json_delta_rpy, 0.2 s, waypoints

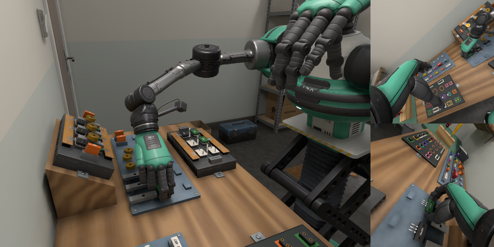R 603 37 26, 0 1 -100, 1 100 1, 34, tips 15 21 125, 23 70 126, 6 71 126, -10 40 66, -21 39 59. L 432 243 319, 0 0 -100, -100 0 0, 96, tips 15 12 123, 21 -106 124, 4 -106 125, -13 -107 122, -28 -104 102. Base. Camera 736 500 387, -36 -85 -38, -92 39 0

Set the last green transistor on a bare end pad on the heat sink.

{"right": {"position": {"x": 0.0, "y": -0.1, "z": 0.0}, "grip": 0.19, "thumb": {"thumb_x": 1.0, "thumb_y": 10.0, "thumb_z": -2.0}, "index": {"index_x": 0.0, "index_y": -4.0, "index_z": -1.0}, "middle": {"middle_x": 0.0, "middle_y": -3.0, "middle_z": -1.0}, "ring": {"ring_x": 0.0, "ring_y": 0.0, "ring_z": -3.0}, "little": {"little_x": 1.0, "little_y": 0.0, "little_z": -3.0}}, "left": {"position": {"x": 0.0, "y": -0.1, "z": 0.0}}}
